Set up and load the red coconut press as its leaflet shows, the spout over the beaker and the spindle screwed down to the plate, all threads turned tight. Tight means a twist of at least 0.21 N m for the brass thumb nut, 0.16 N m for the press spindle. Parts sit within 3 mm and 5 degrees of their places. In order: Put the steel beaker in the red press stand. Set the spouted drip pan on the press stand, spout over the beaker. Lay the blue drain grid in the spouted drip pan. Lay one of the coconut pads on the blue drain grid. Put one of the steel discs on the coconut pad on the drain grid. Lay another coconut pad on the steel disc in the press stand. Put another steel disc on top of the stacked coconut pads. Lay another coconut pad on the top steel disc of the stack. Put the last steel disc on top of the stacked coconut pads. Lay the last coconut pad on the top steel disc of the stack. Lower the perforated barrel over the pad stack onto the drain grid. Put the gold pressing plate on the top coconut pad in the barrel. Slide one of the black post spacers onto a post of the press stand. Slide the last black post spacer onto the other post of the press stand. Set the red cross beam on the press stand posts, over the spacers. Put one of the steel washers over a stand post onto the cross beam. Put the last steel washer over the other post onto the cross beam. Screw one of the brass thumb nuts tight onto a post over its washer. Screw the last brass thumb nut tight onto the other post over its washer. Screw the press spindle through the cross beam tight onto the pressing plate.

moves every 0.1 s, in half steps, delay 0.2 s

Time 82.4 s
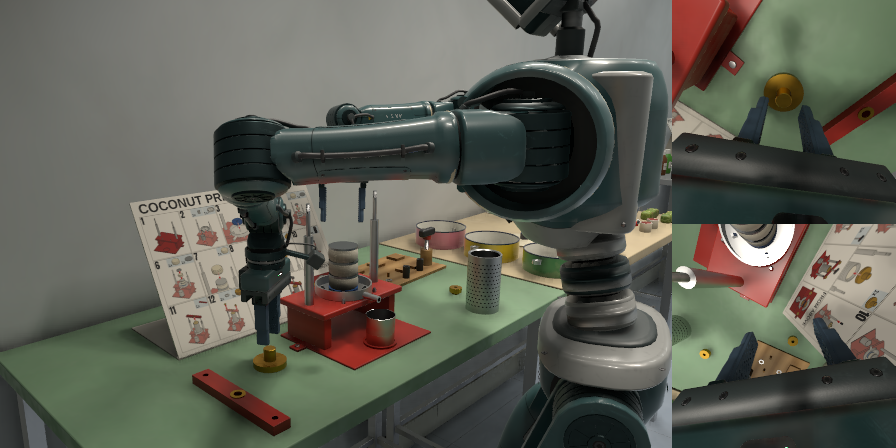C513 R504574562497598481401500515069e575518594 L471607487500600501473501404038e477521418

R497528576488578507500
R493532578488580509503
R489536580490580512500e542510506
R482542585491580514500e534510503
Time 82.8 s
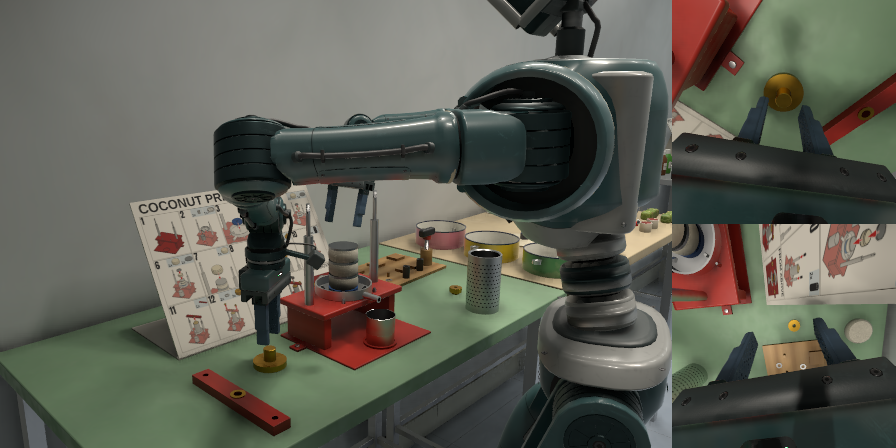C513 R504579579481596478426501567070e587521597 L471607487500600501473501404038e477521418

R474548589495578514500e518512501
R464556591497572514500e492518498
R450564588497560512500
R439568575500542508500
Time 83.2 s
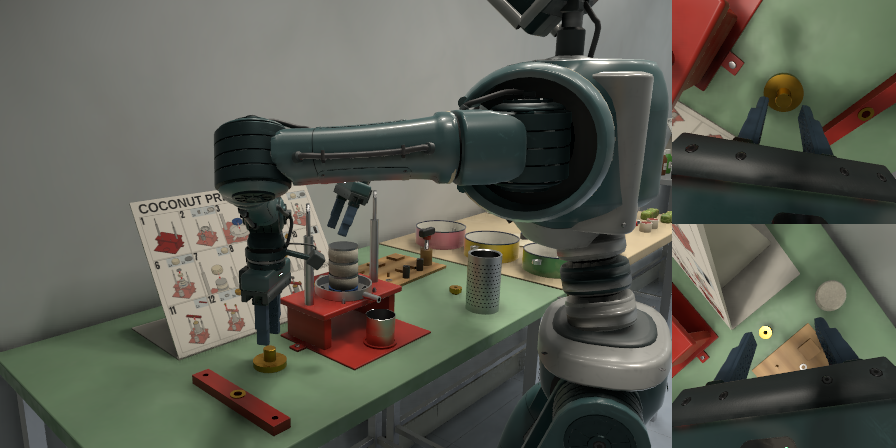C513 R499589597462592490476501597072e593524598 L471607487500600501473501404038e477521418

R431568559
R442558536502504502500
R467548517
R486530505
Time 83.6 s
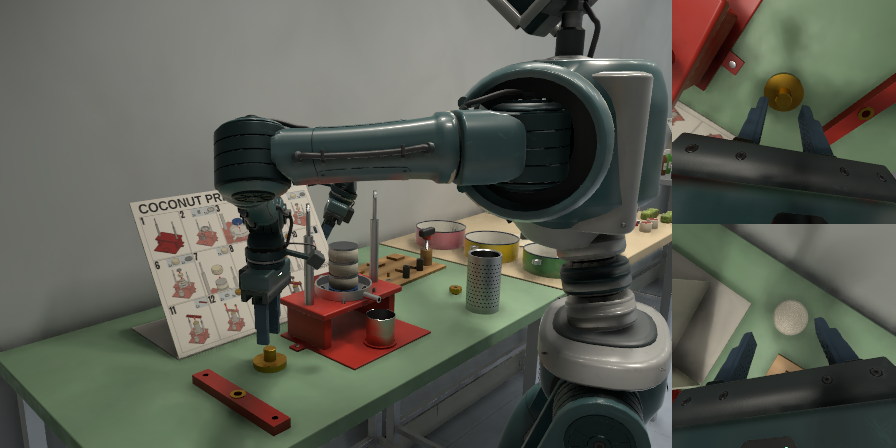C513 R486603612456590499501501600072e582531595 L471607487500600501473501404038e477521418

R494514500
R498502498
R500500498
hold
